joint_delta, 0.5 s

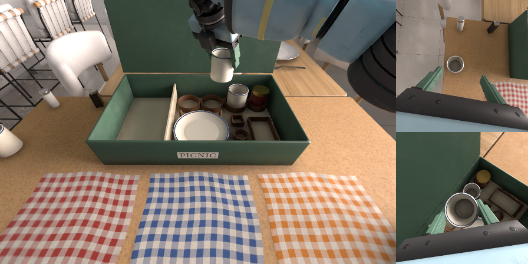R joints 142 3 -90 57 -107 100 90, 690 -69 189, 38 -31 -87, -64 -77 -1, 65. L joints 151 91 -89 103 -85 86 3, 486 533 182, 46 -10 -88, -18 -98 2, 88. Torso joints 244. Base. Head 0 48. Camera 242 0 391, 67 0 -74, 0 -100 0

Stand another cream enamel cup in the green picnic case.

R436454471438466439513490 L500501500500501500499500 B500500500
